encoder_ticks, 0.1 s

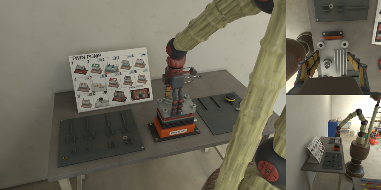R joints -20 0 33 102 0 45 -76, 485 168 955, 1 0 -100, 99 11 1, 96. Torso joints 175. Base. Camera -275 417 1582, 80 -12 -59, -15 -99 0
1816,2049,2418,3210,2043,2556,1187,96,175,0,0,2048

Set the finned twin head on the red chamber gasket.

1815,2052,2421,3209,2037,2551,1193,80,175,0,0,2048
